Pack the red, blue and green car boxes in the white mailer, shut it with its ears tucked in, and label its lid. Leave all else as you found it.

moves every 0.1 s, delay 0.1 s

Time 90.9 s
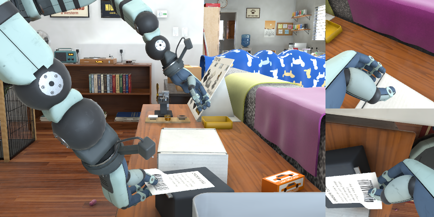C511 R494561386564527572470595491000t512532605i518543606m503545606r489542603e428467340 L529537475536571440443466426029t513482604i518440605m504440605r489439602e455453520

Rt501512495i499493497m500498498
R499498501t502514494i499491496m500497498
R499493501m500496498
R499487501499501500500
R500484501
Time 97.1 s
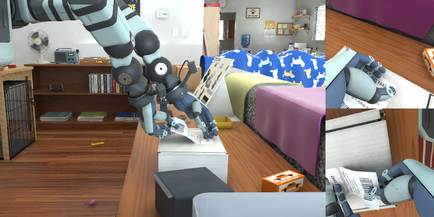C511 R507552454582535546460592502000t513533604i518543605m504545605r489539603e458462389 L530551449534571438440466427029t513482604i518440605m504440605r491444600e459468497

Rt500499500i500501500m500502500
Rt500497500i500503500m500503500r500504500 Lr496486504
Rt500495500i500508499m500505500r500507500 Lr496485504
Ri500510499 Lr496484504
Rr500509500 Lr495483503
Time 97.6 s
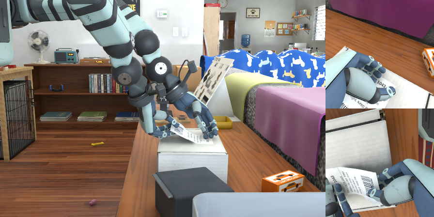C511 R507552454582535546460592502005t513530604i518547605m504548604r489543603e458462389 L530551448534571438440466427029t513482604i518440605m504440605r490443601e459467497

Ri499505499m499502500 Lr495482503
R496501500i500499501m499501501 Lr495481503
R493501500
R490501501i500497501 Lr495480503
R487501502 Lr495479503
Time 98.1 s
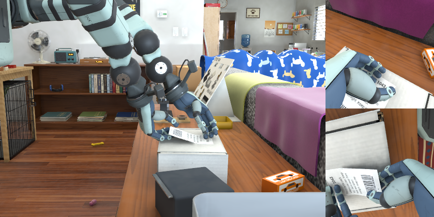C511 R506552454582535546460592502014t513527604i518554605m503553607r489552603e458462389 L530551448534571439440466427029t513482604i518440605m504440605r489443601e459467497

R482501502m500498498 Lr495478503
R480500502m500498497 Lr496477503
R485500501m500498497 Lr496476502
Rm500498497 Lr496475502
R496500501i500498499
